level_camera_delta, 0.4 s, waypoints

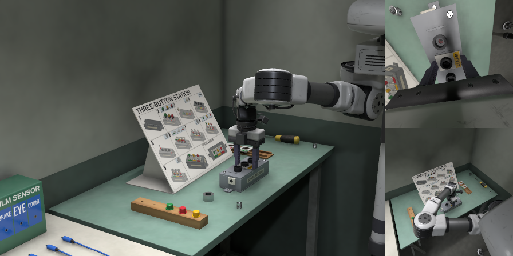R 170 612 1688, 1 100 1, 83 0 -56, 55. Camera 675, 0 28 96, 100 1 0

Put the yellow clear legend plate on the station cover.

R501501499500500500515
